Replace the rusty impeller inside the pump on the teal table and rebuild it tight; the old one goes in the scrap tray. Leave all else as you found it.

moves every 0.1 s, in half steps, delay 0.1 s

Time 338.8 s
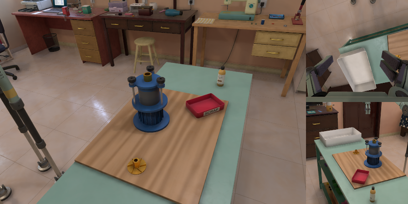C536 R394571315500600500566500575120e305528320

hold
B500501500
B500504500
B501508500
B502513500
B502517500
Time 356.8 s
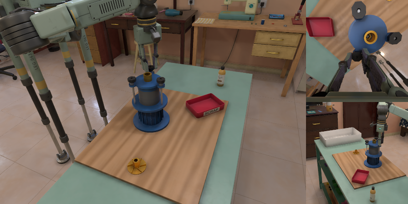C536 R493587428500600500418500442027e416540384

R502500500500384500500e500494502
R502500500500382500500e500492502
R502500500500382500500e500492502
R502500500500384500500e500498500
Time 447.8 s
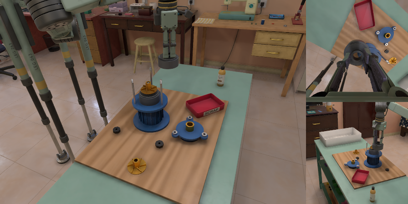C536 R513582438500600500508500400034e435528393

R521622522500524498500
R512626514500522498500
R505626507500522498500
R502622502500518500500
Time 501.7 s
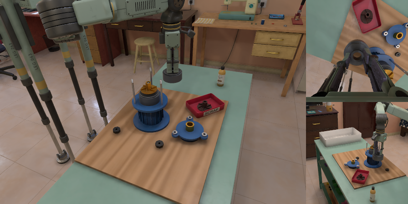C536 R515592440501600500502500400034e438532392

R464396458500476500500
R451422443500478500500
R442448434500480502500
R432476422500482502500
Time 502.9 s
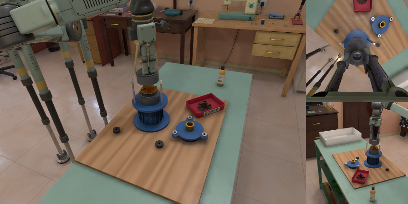C536 R491581413500600500536500407034e407536384

hold
R500520502
R500542502e499530492
R500554500e499534492
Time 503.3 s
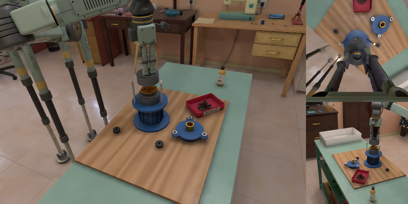C536 R491582414500600500536500407034e407536384

R500552500
R500542500
R500530500
R500516500
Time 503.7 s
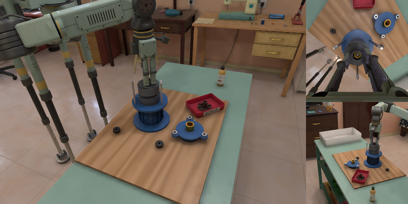C536 R491594414500600500536500407034e407543382

hold
hold
R500502500500500500514
hold
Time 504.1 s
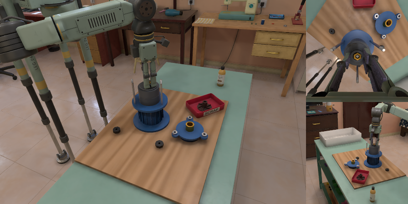C536 R491595414500600500536500407034e406543382

hold
hold
R500500500
hold
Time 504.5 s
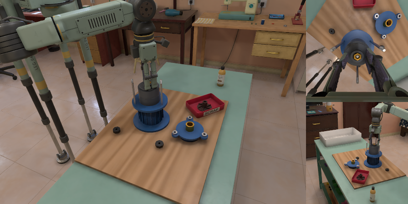C536 R491595414500600500536500407048e406543382

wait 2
R500486500
R500470498500500500495
R502444498
R509426493
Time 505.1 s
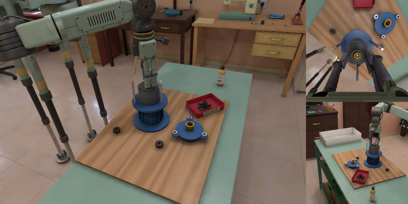C536 R491592414501600500536500407047e406542383

R527426482
R550440468
R577468452
R595492439
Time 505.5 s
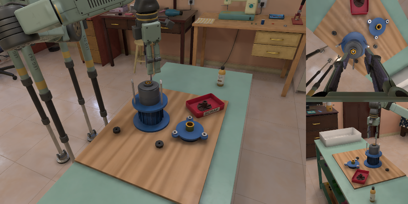C536 R496578410500600500536500407043e411535385

R596516437
R591532440
R577558450
R566582458
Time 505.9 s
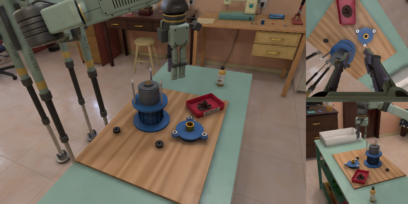C536 R518580396500600501536501407043e431538388

R548608469
R530620481
R514626490
R505620497
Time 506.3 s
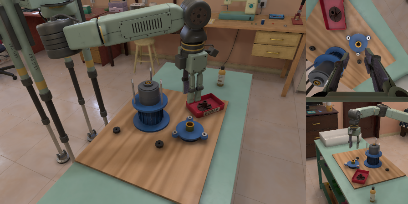C536 R526599391500600501536501407043e436546388

R500596500
R500562500
R500532500
hold
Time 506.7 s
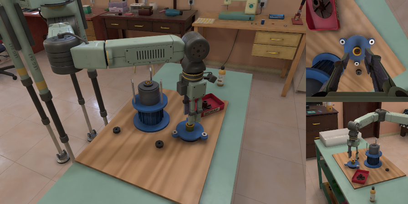C536 R527620390500600500536500407043e436557387

hold
hold
R494492499500500500487
R485488495
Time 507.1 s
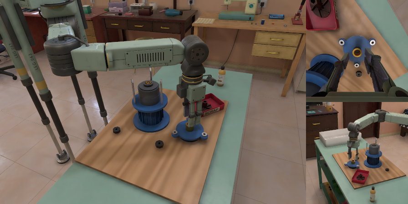C536 R527620390500600500536500407042e436556386

R465490488
R450498482
R443512478e446514483
R446524481e449518488
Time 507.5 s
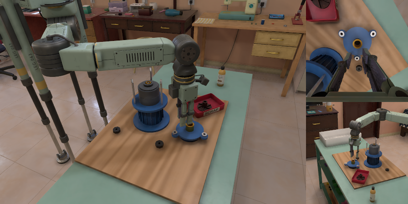C536 R517619387501600500536500407030e427557384

R467534491
R485536495
R498520500
hold
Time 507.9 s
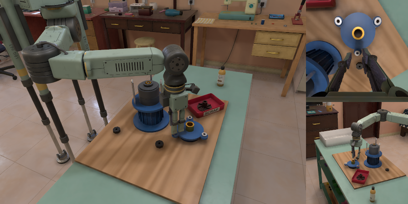C536 R513626385500600500536500407030e422560382

hold
hold
R500510500
R500520498
R500524498
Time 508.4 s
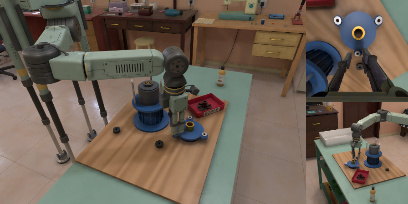C536 R513627385500600500536500407030e422561383

R500518500
hold
hold
R502500500500500500470
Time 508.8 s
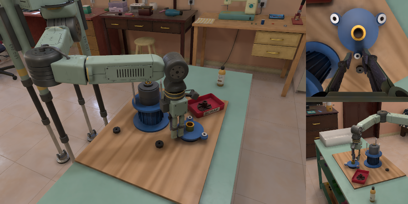C536 R513630385500600500536500407030e423562383

hold
hold
hold
hold
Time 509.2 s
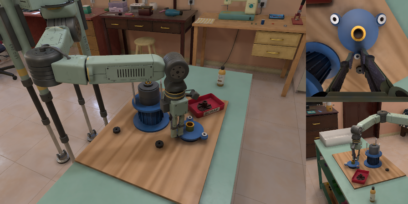C536 R513630385500600500536500407016e423562383

hold
hold
hold
hold
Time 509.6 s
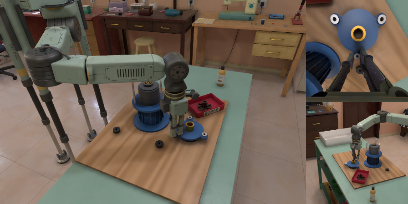C536 R513630385500600500536500407015e423562383

R500498500
R500496500
hold
hold
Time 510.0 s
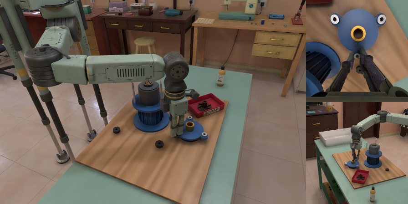C536 R513630385500600500536500407015e423562383

hold
R500502498
R501506496
hold
hold
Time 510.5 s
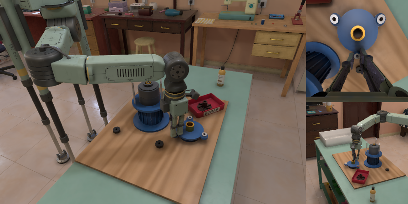C536 R513630385500600500536500407015e423562383

hold
R500502500500500500515
hold
hold
hold
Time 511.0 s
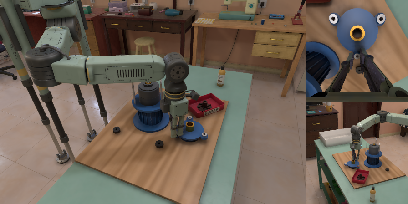C536 R513631385500600500536500407023e423562383

hold
hold
R500494500
R500482500
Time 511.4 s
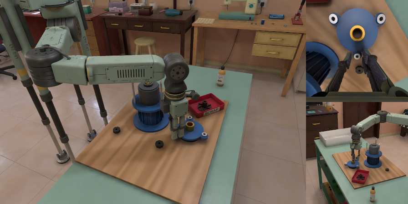C536 R513631385500600500536500407030e423562383

R504460503500500500513
R510436504
R527430510
R550436518
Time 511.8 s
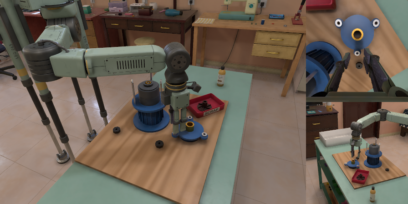C536 R515621385500600500536500407042e423558383

R559462524
R555492521
R538520514
R517538507
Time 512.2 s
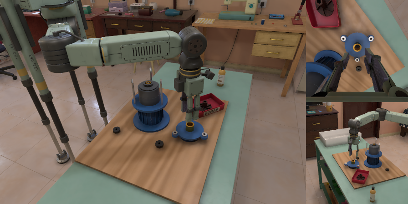C536 R526615390500600500536500407043e434554386

R504536501
hold
hold
hold
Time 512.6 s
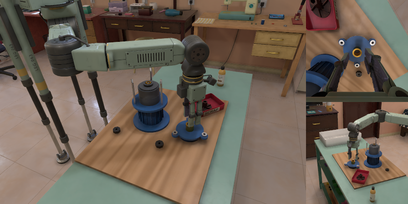C536 R527620390500600500536500407043e437557387

R498500500
R498514500
R500536500
R500548500
R502542500
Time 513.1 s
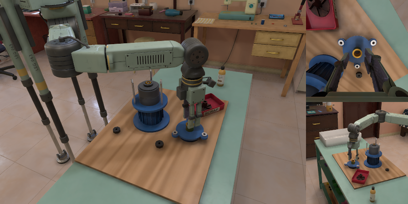C536 R527625390500600500536500407043e437560387

R500528500
R500512500
hold
hold
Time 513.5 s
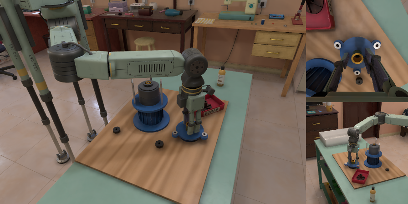C536 R527630390500600500536500407043e437562387

R500500500500500500460
R500500500500500500460
R500500500500500500460
R500500500500500500462
hold
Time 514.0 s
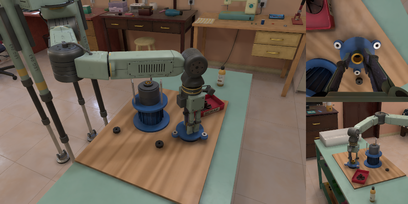C536 R527630390500600500536500407029e437562387

hold
hold
hold
hold
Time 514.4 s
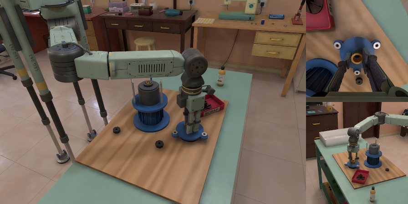C536 R527630390500600500536500407029e437562387

hold
R500490500
R500474500
R500446500
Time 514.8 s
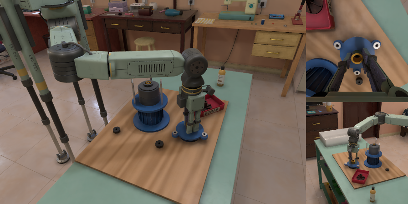C536 R527630390500600500536500407029e437561387

R500414500
R500388500
R500380500
R500378502
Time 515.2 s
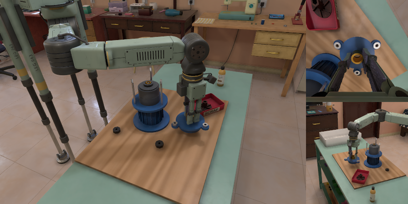C536 R527613390500600500536500407029e436551387

R495380505
R487384508
R477384514
R464392522e477458502
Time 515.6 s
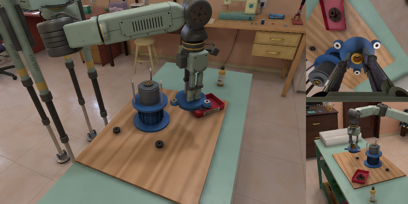C536 R525589391500600500536500407029e435539389

R450406534e462464498
R434432542e446468493
R423458548e435476491
R414480555e427488488
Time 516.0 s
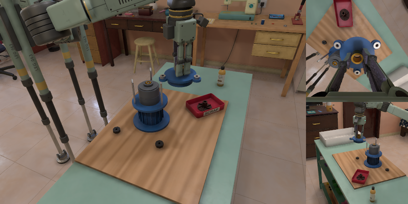C536 R514573399501600500536499407029e425533388

R407492560e423492489
R411504558
R425518546
R448532532
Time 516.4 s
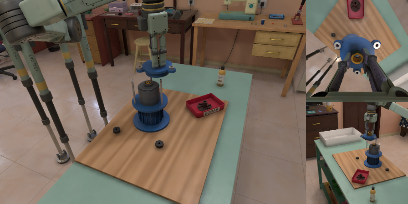C536 R498572409501600499536499407029e413532386

R475538518
R493530507
hold
hold
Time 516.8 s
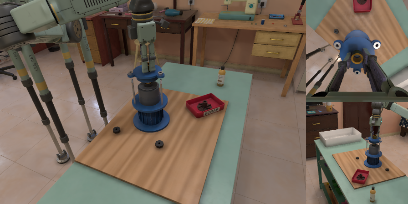C536 R491581414500600500536500407029e407536384

hold
R500494500
hold
R500500500
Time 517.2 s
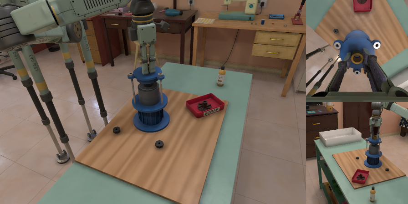C536 R491581414500600500536500407029e407536384

R500508498
R500514498
R500514500
R500508502
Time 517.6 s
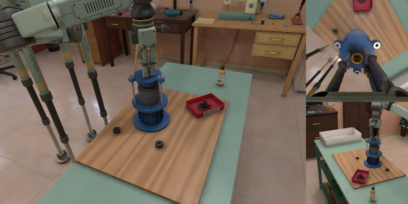C536 R491584413500600500536500407029e407538384

R500500500
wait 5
R498492500
hold
hold
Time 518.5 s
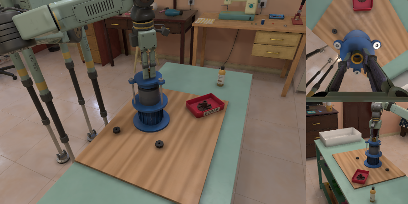C536 R491585413500600500536500407029e406538384

R500494502
R500500502
R500508502500502500500
R500512502
R500512502
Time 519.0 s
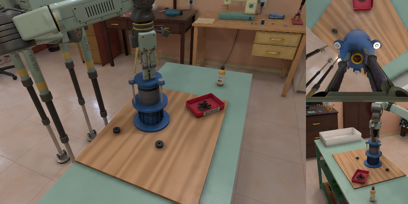C536 R491587413500600500535500406029e407539384

hold
R500498500
hold
hold
R500502500500500500513
